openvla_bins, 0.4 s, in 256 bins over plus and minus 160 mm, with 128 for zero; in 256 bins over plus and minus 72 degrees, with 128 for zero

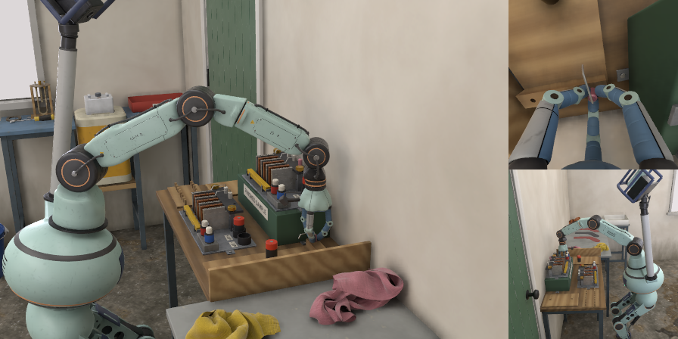R 173 191 1692, 1 95 33, 41 -30 86, 9, tips 0 -13 146, 10 5 147, -11 6 147. Base. Camera 782, -1 -94 -33

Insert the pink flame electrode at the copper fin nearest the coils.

128 126 127 128 128 128 0 128 128 128 128 128 128 127 128 129 128 128 128
